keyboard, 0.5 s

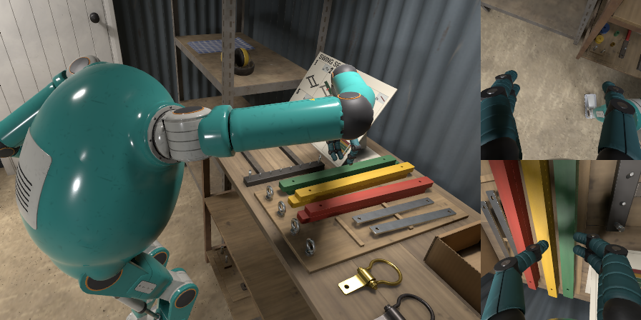R 328 529 827, 12 95 -27, -36 30 88, 38, tips 0 -28 145, 12 27 146, -12 27 146. L -429 858 1121, 39 86 33, 65 0 -76, 126, tips 0 75 145, 12 -74 147, -12 -74 147. Base. Camera 1441, 2 55 83, 100 -3 0

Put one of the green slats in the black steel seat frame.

R> f33 q1
